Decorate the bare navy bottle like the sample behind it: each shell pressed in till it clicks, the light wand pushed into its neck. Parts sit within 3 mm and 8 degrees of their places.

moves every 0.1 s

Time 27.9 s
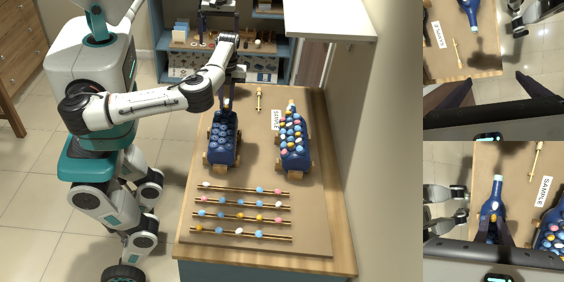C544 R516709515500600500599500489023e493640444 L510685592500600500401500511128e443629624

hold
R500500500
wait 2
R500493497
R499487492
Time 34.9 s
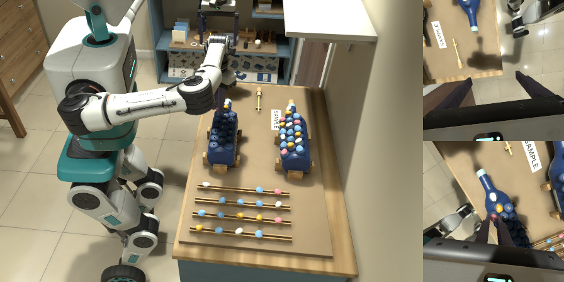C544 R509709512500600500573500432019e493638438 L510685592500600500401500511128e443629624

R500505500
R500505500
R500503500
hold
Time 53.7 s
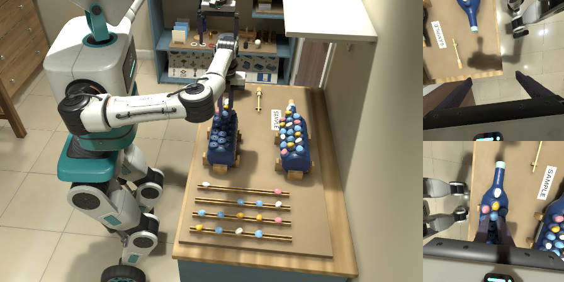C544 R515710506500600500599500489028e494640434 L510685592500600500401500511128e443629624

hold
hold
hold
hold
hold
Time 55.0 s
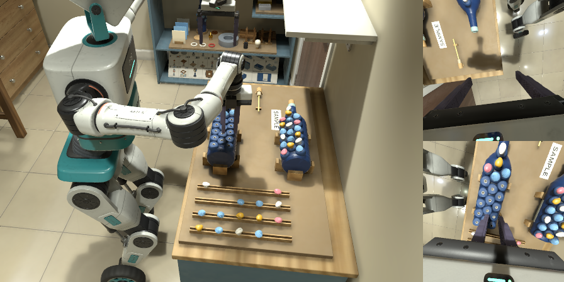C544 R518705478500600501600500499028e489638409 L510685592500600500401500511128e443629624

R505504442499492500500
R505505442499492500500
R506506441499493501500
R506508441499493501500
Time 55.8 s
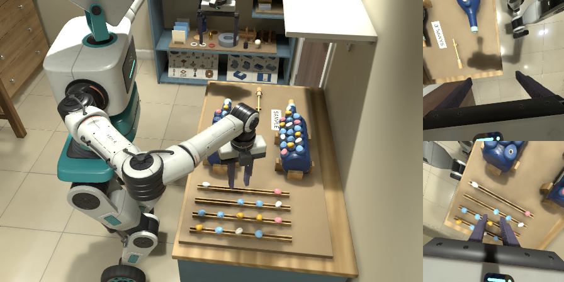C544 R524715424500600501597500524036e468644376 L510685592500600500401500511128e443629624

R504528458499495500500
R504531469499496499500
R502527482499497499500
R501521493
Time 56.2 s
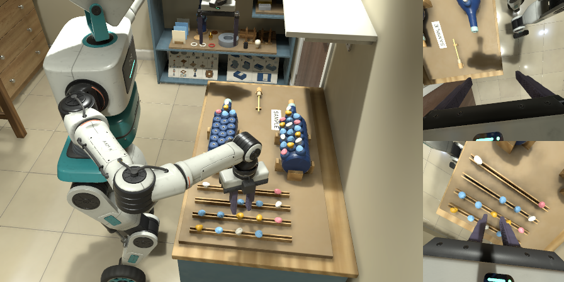C544 R525727412500600500596500530036e463649371 L510685591500600500401500511128e443629624

R501514498500500500500
R500507500
R500503501
hold
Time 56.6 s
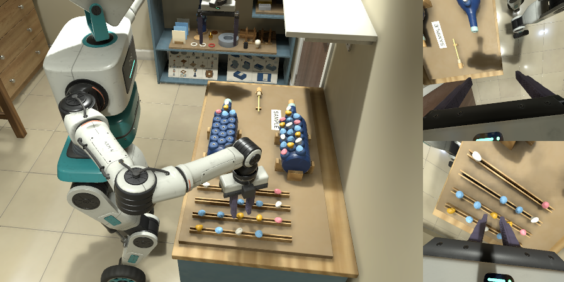C544 R525730412500600500596500529036e463651372 L510685592500600500401500511128e443629624

R500500500
hold
R500500500500499500500
R500500501500490500500
R501501502500479500500
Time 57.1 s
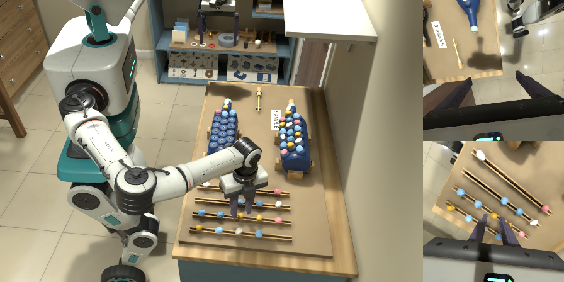C544 R525730412500600500592500540036e463651372 L510685592500600500401500511128e443629624

R502502503500471500500
R502503504500467500500e503498502
R501505503500464500500e503497502
R501506501500462500500
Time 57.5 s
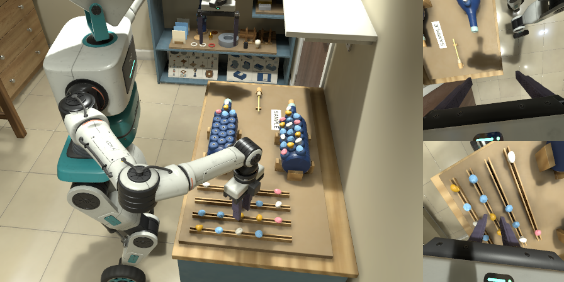C544 R526732413500600500559500580036e464650373 L510685592500600500401500511128e443629624

R500507500500463500500
R500507500500466500500
R500505500500470500500
R500503500500475500500
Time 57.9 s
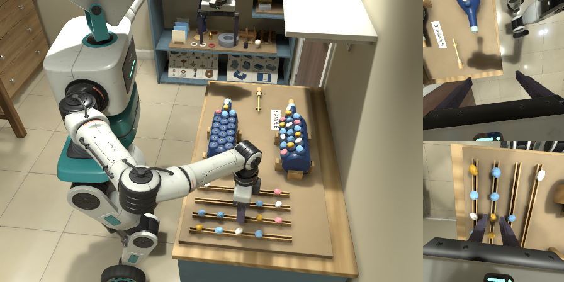C544 R526735413500600500514500599036e465652373 L510685592500600500401500511128e443629624

R500502500500485500500
R500501500500495500464
hold
hold
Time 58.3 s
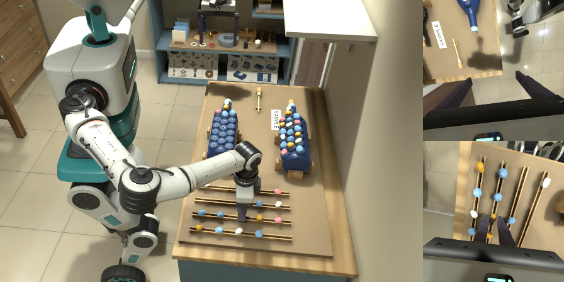C544 R526735413500600500505500600024e465652373 L510685592500600500401500511128e443629624

hold
hold
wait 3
R500494500
R500486501500502500500
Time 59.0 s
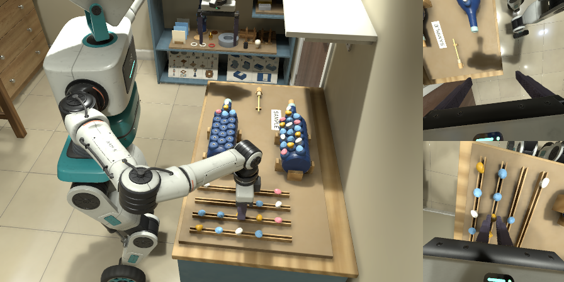C544 R526733413500600500506500600017e465652373 L510685592500600500401500511128e443629624

R499475503500510500500
R498467507500519500500
R496462517500525500500
R494461529500529500500
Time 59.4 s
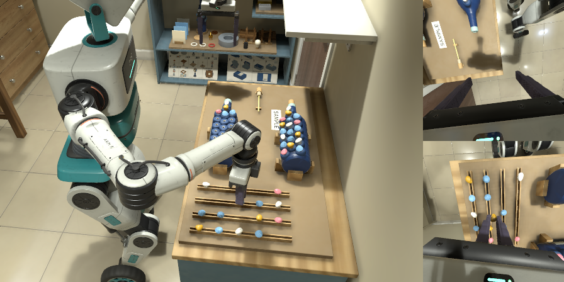C544 R525718419501600500536500593017e464647373 L510685591500600500401500511128e443629624

R492467538500532501500e515484513
R491474543500534501500e517484516
R490481546500537500500
R489485549500539500500
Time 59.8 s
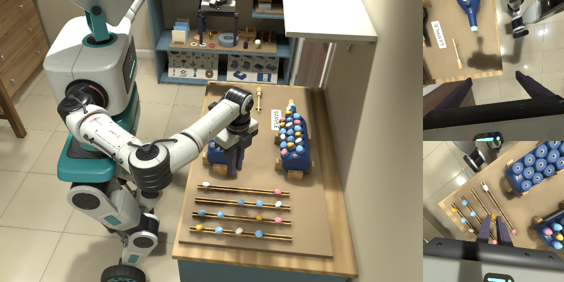C544 R520707439500600499579500561017e471641379 L510685592500600500401500511128e443629624

R489488550501539500500
R489491550501540500500
R489493551501540500500e520489529
R489495551501539500500e519488532
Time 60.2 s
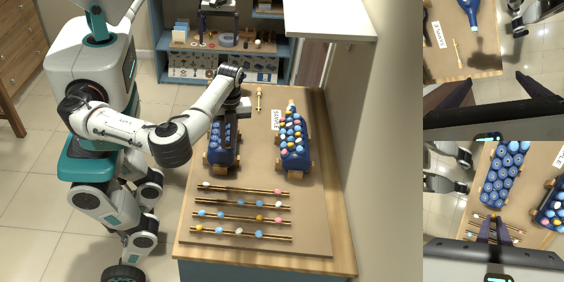C544 R515703461500600499600500505017e481637392 L510685592500600500401500511128e443629624

R489496551501538500500
R489498551501536500500
R489499551501533500500
R489499550501531500500
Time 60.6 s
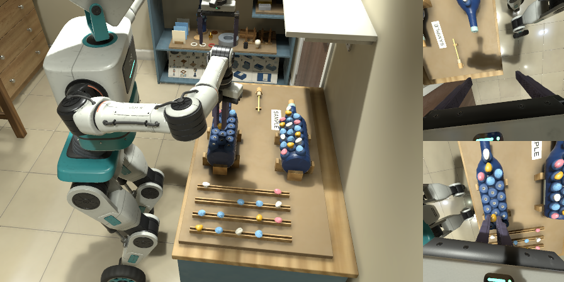C544 R510702484500600500589500454017e489633409 L510685592500600500401500511128e443629624

R490500546500528499500
R491502541500523499500
R493506530501513500500
R496509518
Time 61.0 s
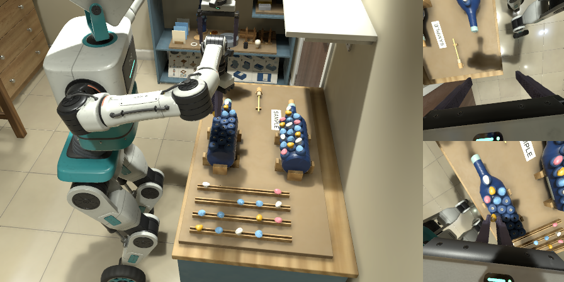C544 R506704500500600500573500431017e492632425 L510685592500600500401500511128e443629624

R499508508
R500505502
R500502500
hold
hold
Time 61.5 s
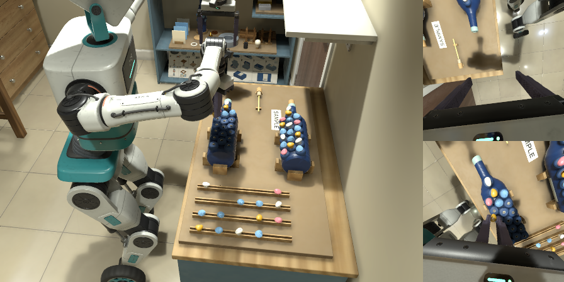C544 R506706501500600500573500432017e492633427 L510685592500600500401500511128e443629624

R504503504
R508507508
R507508507
R503507502
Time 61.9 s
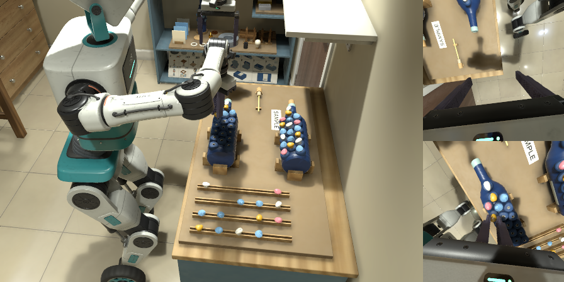C544 R508708503500600500573500432017e493635430 L510685592500600500401500511128e443629624

R500506500
R500506499
R500509500
R500510500
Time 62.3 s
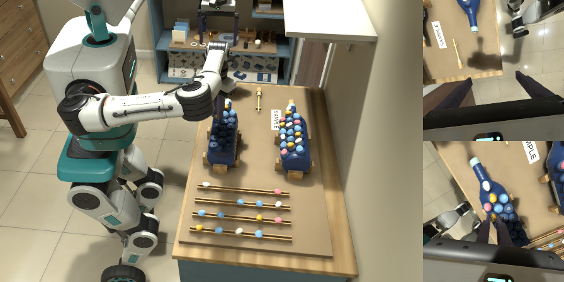C544 R508711503500600500573500432017e493636430 L510685592500600500401500511128e443629624

R500509501
hold
hold
R500505501
R500501501500500501510
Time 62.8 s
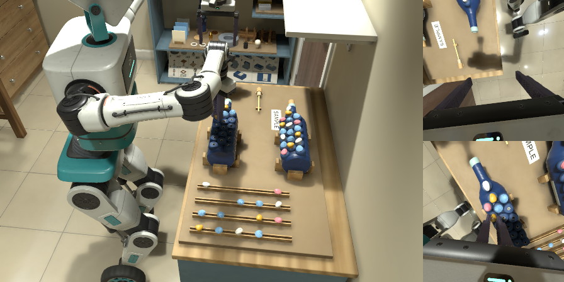C544 R508711503500600500573499432017e493636430 L509685591500600500401500511128e443629624

R500500501500500500506
R500500501501500500500
hold
hold
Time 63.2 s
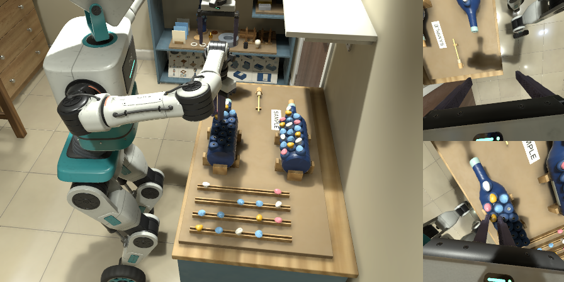C544 R508711503500600500573500432023e493636430 L510685592500600500401500511128e443629624

hold
hold
hold
R499493499
R500487496500499500500
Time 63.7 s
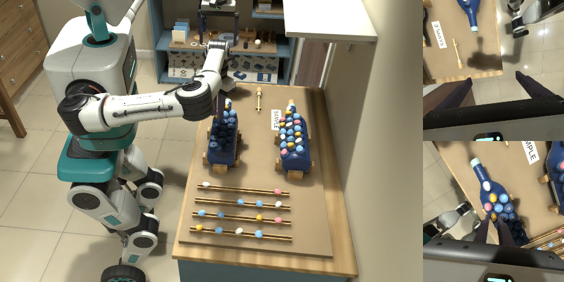C544 R508709503500600500573500432023e493635430 L510685592500600500401500511128e443629624

R508487486500491500500
R518490474500481500513
R527494464500475500500e496499474
R532498458499471500500
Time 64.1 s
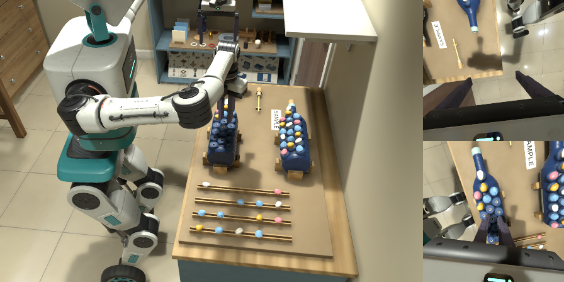C544 R517705490500600500590500457031e492634421 L510685592500600500401500511128e443629624

R534500456499468500500
R534500456500465500500
R533500456500463500500
R533501456500462499500
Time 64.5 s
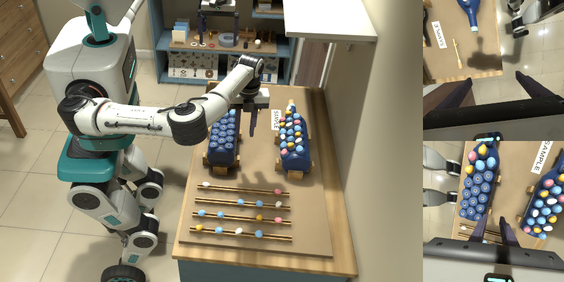C544 R532705471500600500600500509036e490637410 L510685592500600500401500511128e443629624

R534502456500462499500
R533503457499462500500
R533507457499463500500
R533513458499464499500
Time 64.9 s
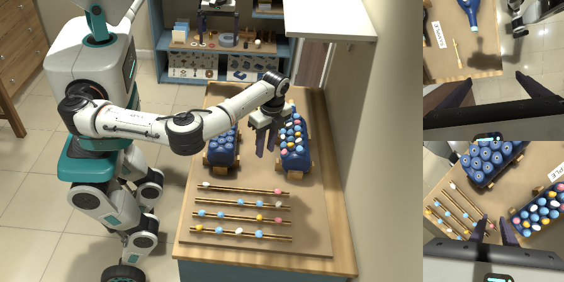C544 R546707454499600500583500556036e488641405 L510685592500600500401500511128e443629624

R530522461500466499500
R527530466500469499500
R519535476499473499500
R512536486499478499500
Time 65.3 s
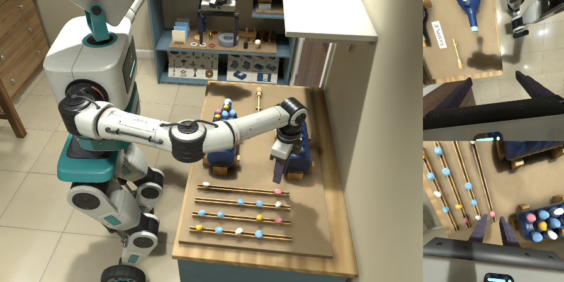C544 R557719439499600501548500588036e489648407 L510685592500600500401500511128e443629624

R506530494499487499500
R502522498
R501514500500499499500
R500508500
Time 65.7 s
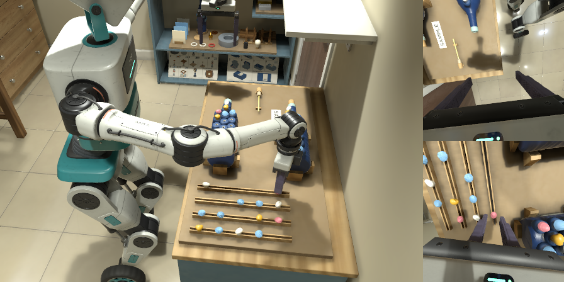C544 R559729437500600500538500593036e490653408 L510685592500600500401500511128e443629624

R500502500500500500500
R500500500
hold
hold
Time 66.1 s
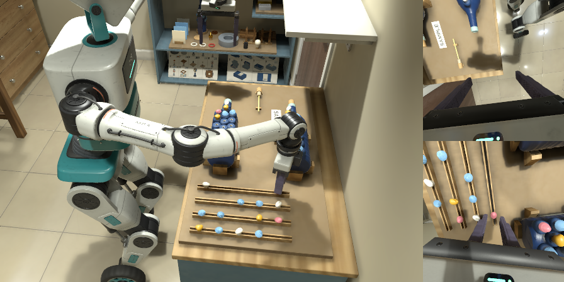C544 R559730437500600500538500593036e490654408 L510685592500600500401500511128e443629624

R500508500
R500516500
R500516500
R500510501
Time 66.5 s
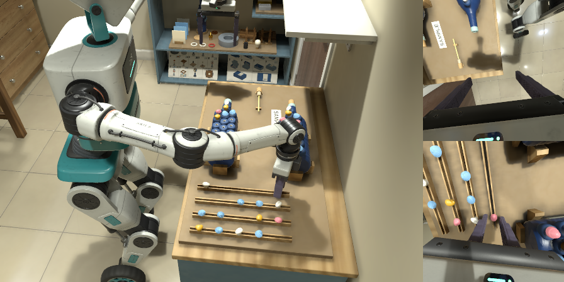C544 R559736437500600500538500593036e490656409 L510685592500600500401500511128e443629624

R500504501
R500501500
hold
R500500500500500500464
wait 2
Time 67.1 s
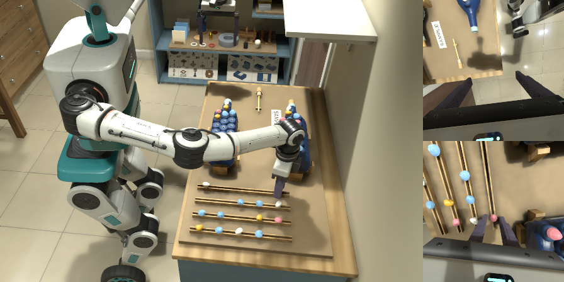C544 R559736437500600500538500593032e490657409 L510685592500600500401500511128e443629624

hold
hold
hold
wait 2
R500493500
